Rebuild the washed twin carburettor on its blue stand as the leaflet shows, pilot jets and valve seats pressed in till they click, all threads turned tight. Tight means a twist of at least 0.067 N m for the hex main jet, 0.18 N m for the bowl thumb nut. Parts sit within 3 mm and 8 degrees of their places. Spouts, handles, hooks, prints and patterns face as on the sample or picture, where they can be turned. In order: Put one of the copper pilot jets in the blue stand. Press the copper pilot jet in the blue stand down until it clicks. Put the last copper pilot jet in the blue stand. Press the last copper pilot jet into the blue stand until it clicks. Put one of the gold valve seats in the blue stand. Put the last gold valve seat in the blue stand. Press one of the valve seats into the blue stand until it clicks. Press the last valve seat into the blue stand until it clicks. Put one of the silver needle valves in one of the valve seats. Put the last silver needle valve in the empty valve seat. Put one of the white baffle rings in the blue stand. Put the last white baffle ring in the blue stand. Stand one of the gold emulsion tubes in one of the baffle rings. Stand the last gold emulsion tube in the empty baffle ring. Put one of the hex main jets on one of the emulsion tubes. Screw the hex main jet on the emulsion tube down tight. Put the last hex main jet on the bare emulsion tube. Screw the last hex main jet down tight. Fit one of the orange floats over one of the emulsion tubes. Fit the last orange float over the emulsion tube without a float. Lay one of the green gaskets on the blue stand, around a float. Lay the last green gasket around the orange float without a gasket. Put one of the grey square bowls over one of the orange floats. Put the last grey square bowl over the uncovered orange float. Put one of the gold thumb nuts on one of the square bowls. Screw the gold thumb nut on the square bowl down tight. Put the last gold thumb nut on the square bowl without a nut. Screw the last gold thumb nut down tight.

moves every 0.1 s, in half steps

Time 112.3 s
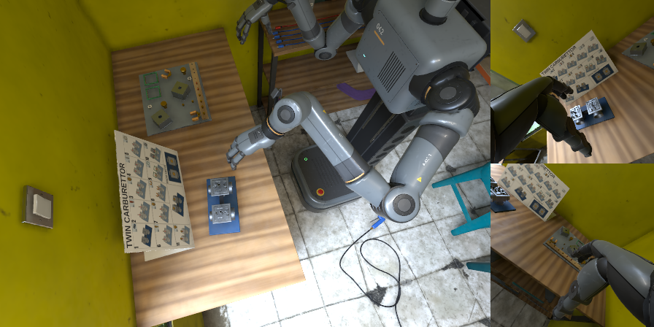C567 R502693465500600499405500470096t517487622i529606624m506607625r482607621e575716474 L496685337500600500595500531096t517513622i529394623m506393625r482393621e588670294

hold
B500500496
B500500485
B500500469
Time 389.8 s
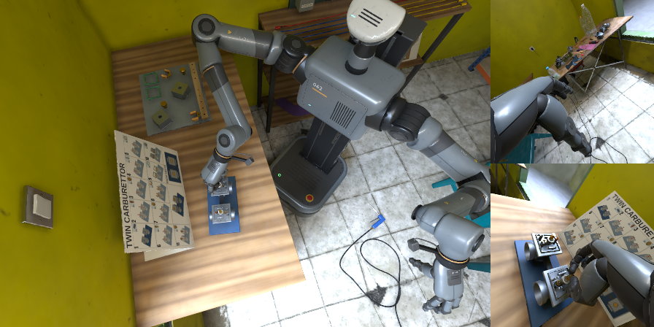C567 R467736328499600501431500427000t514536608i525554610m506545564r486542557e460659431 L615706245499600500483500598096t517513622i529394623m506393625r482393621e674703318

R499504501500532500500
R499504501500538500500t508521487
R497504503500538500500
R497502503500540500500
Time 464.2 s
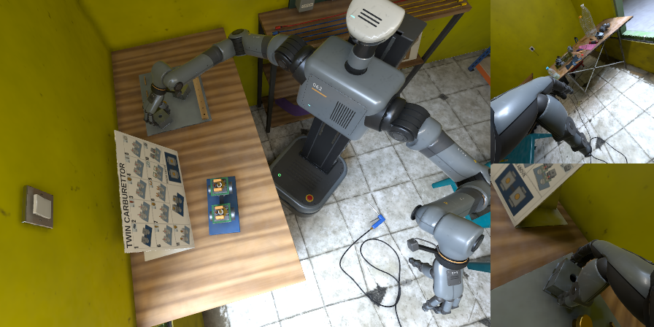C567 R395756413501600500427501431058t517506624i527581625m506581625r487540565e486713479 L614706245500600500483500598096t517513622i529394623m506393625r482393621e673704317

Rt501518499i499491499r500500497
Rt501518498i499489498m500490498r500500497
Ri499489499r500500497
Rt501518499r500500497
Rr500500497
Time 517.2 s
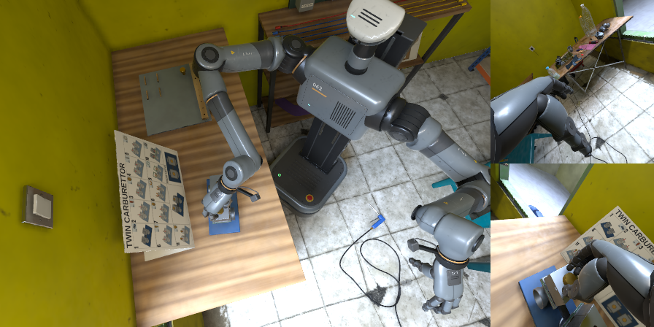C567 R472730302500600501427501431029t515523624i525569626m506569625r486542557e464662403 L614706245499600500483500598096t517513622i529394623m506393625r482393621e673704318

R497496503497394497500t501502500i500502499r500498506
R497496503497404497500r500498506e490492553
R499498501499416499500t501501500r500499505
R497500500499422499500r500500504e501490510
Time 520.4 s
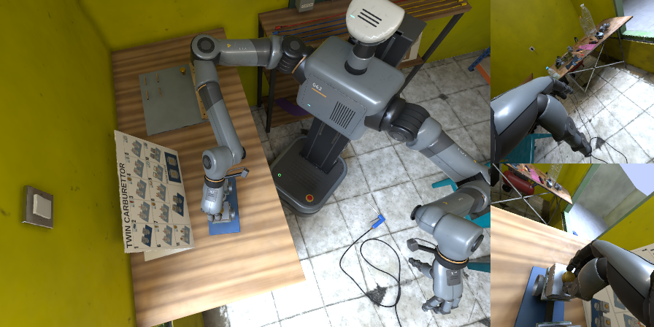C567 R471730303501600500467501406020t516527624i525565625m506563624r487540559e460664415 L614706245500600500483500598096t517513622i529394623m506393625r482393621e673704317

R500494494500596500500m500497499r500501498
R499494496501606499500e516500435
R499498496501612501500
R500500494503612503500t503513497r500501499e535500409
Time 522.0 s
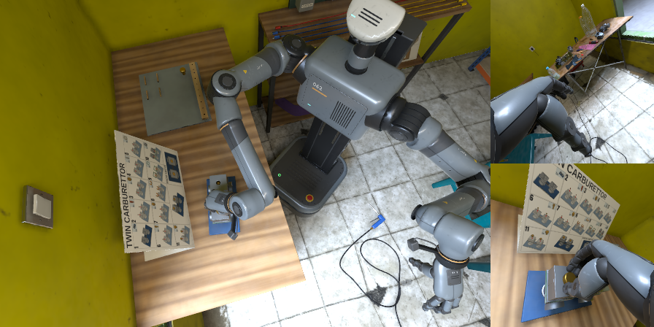C567 R471730302499600500407499538023t515526624i525565625m506566625r486543557e476665380 L614706245499600500483500598096t517513622i529394623m506393625r482393621e673704318

R501500499501428499500t500499500i500502500m500501500
R501500501500408500500t500498500i500503500m500501499
R503500503500396500500t500497500m500501499e455482581
R503500503501392499500
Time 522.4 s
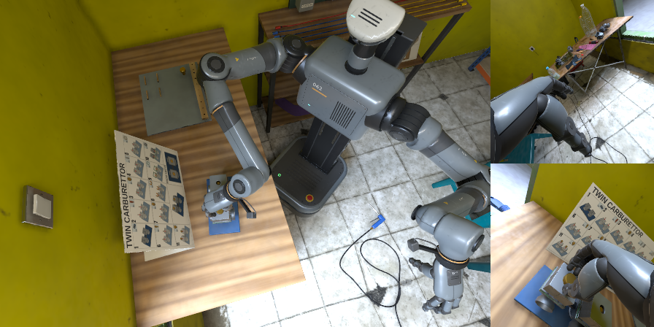C567 R471730302499600501405500468027t515524624i525568625m506567625r486543557e468661393 L614706245499600500483500598096t517513622i529394623m506393625r482393621e673704318

R503502503501390499500t500499500m500502500r500499502
R500500503499390499500t501501500r500499505e469502587
R496494501497394497500i500501500r500499505
R494494503499404499500r500499505e488494555
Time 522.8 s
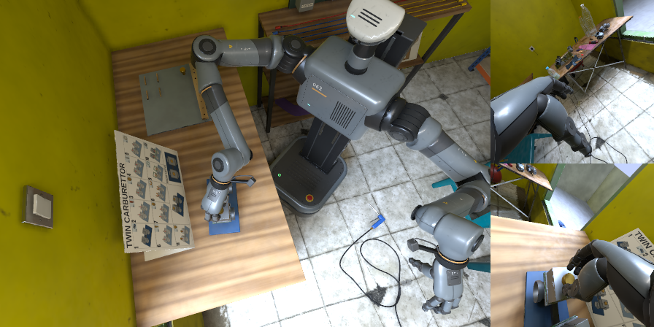C567 R471729302500600501450501413028t516524624i525568625m506569625r487542561e462661411 L614706245499600500483500598096t517513622i529394623m506393625r482393621e673704318

R497498503497418500500r500499505e498486530
R497498500499424499500r500499504
R497500500500428500500r500499503
R499500499500430500500
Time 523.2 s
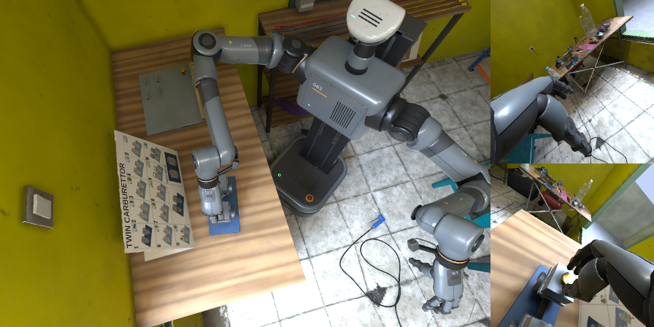C567 R471729302500600500507500400028t516524624i526569625m506569625r487541566e461659415 L614706245499600500483500598096t517513622i529394623m506393625r482393621e673704318

R499502501501428501500e490556487
R499502501501418501500e491588476
R500506503500410500500e500590453
R499504501500402500500
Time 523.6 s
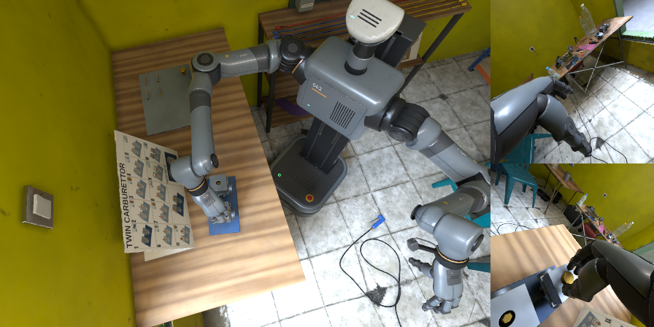C567 R471729303500600500570500428028t516524624i526569625m506569625r487540567e460675408 L614706245500600500483500598096t517513622i529394623m506393625r482393621e673704317

R500504500501394501500
R503504500501398501500
R504506502503410500500e556500396
R501502501504440502500
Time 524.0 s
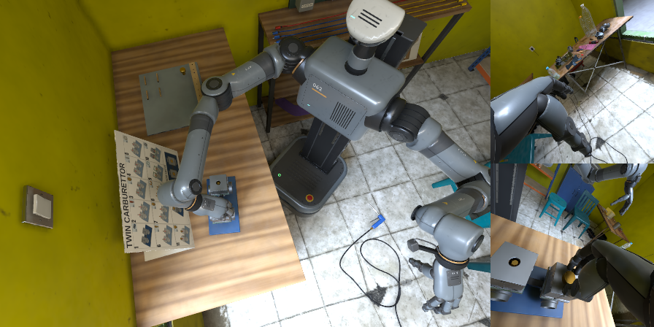C567 R471730302502600500600498490028t516524624i526569625m506569625r487540567e469680388 L614706245500600500483500598096t517513622i529394623m506393625r482393621e673704317

R500500503503474503500
hold
hold
hold
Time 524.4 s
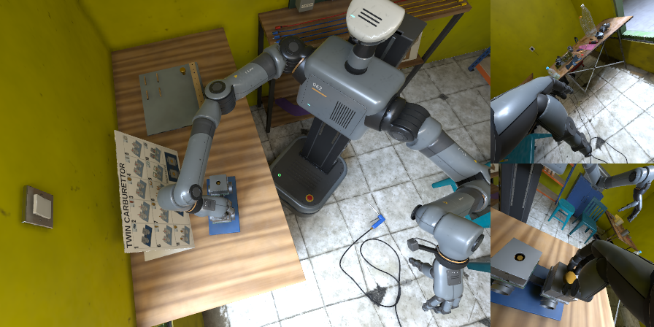C567 R471730303501600501600499496028t516524624i526569625m506569625r487540567e472679383 L614706246500600500483500598096t517513622i529394623m506393625r482393621e673704318

hold
R501500499500504500500t501505500i500497500m500497500
R503498500500512500500t501506500i500495500m500495500
R500498500500542500500t500503500m500495500e467494547
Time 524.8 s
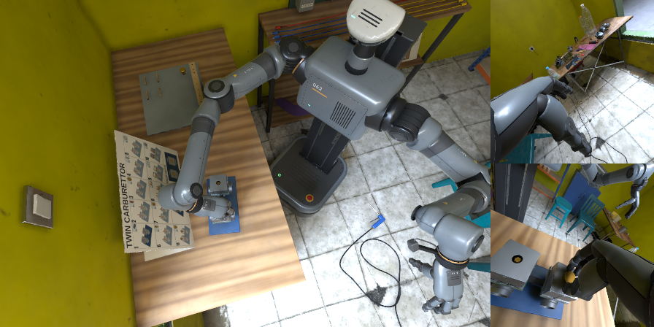C567 R471730302500600501599500488023t516526624i525566625m506566625r487540567e471679385 L614706245499600500483500598096t517513622i529394623m506393625r482393621e673704318

R500500500500574500500t500500499i500495500m500495500
R501500501499596501500i500500499m500495500
R501500501499604501500t501506499i500498499m500499499e459472602
R497498500499598499500t502513498i500496499m500497498r500500498
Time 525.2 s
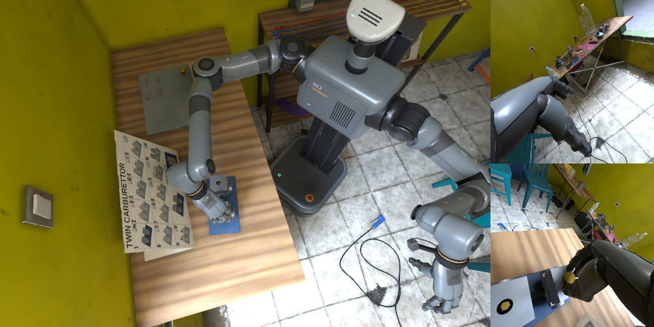C567 R471730303499600501567502426022t516526624i525566624m506564625r487540567e461676404 L614706246499600500483500598096t517513622i529394623m506393625r482393621e673704318

R496494498497592497500t502519496i499492499m500494497r500500497e487450565
R497494497496586498500t502519495i499490498m500492497
R500494497497580500500i499490497m500491497r500500497
R500494497499576499500m500492497r500500497e504464516
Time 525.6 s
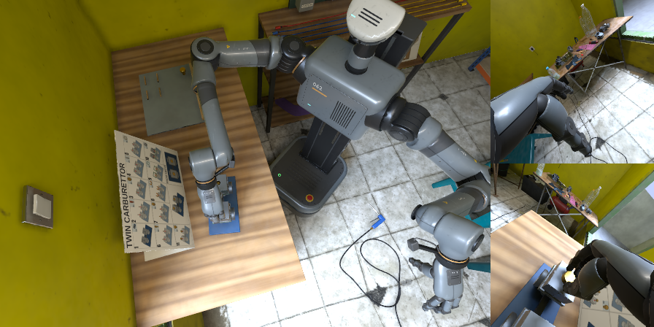C567 R471730303500600501511501401020t516528624i525565625m506563625r487540563e460666415 L614706245500600500483500598096t517513622i529394623m506393625r482393621e673704318

R499494496499580499500r500500497
R499494496499584499500r500500497e505488490
R499496496499590499500
R500496494500598500500m500493497r500501497e511498451
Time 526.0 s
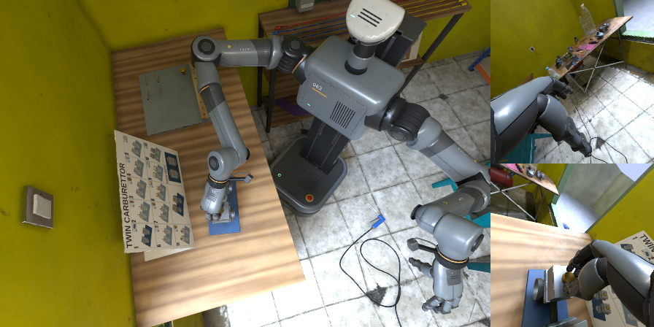C567 R471730303502600500449501414020t515527624i525564625m506562624r487540559e461663413 L614706246500600500483500598096t517513622i529394623m506393625r482393621e673704317

R500496494501606501500
R499498496501608501500e528500416
R499502496503610503500t505519495r500501499
R499502496503612503500e545510402
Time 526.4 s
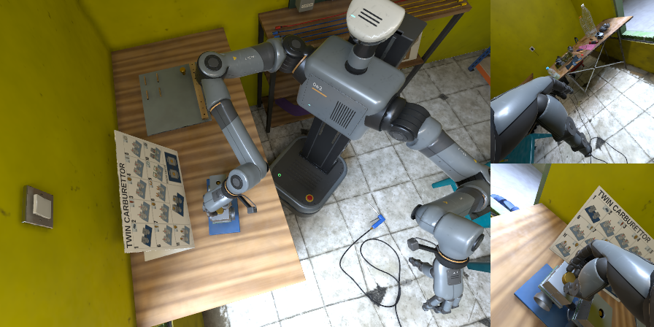C567 R471730302501600500405501469019t514527624i525563624m506562624r487541557e466664397 L614706246500600500483500598096t517513622i529394623m506393625r482393621e673704317

R499502496501608501500
R499502496501596501500
R499502496503580500500t507520495i499493498r500501499e546508441
R499500496501546499500
